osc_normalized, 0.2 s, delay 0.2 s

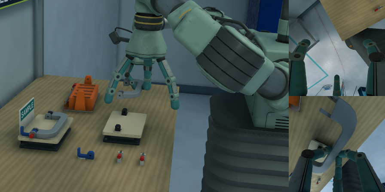R 452 -409 134, -2 0 -100, -100 0 2, 14, tips 0 -24 146, 6 9 142, -6 9 141. L 381 300 326, 0 0 -100, 0 -100 0, 142, tips 0 82 147, 71 -41 147, -71 -41 147. Base. Camera 295 1315 647, 8 -95 -30, -99 -10 6

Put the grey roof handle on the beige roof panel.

[-0.001, 0.010, 0.005, 0.000, 0.000, 0.000, 1.00, 0.000, 0.000, 0.000, 0.000, 0.000, 0.000, 0.000, 0.000, 0.000, -0.001, 0.012, -0.003, -0.004, 0.000, 0.000, -1.00, 0.000, 0.000, 0.000, 0.000, 0.000, 0.000, 0.000, 0.000, 0.000, -0.032, 0.296, -0.002]
